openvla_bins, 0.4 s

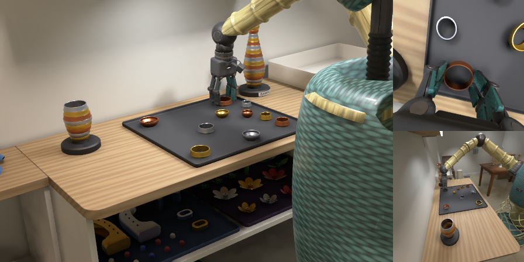R 94 -121 2019, 0 90 44, -83 24 -50, 59. Camera 669, -5 -93 -37

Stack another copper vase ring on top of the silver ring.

125 111 120 128 128 128 130
